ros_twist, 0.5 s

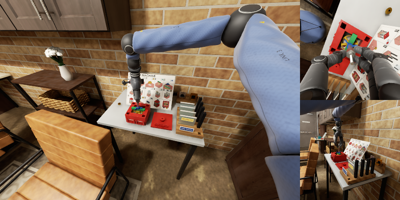R 706 130 159, 4 2 -100, 97 25 4, 15, tips 0 -20 176, 15 20 179, -15 15 177. Base. Head 4 37. Camera 136 -4 586, 80 6 -60, 7 -100 -1

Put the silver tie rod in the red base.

twist: {linear: {x: 0.003, y: -0.001, z: -0.001}, angular: {x: 0.01, y: 0.00, z: 0.53}}
gripper: {position: 0.032}
thumb: {thumb_x: 0.000, thumb_y: -0.024, thumb_z: 0.003}
index: {index_x: 0.000, index_y: 0.024, index_z: 0.001}
middle: {middle_x: 0.000, middle_y: 0.025, middle_z: 0.002}
cmd_vel: {linear: {x: 0.000, y: 0.000}, angular: {z: 0.000}}
head: {pan: 0.00, tilt: 0.00}
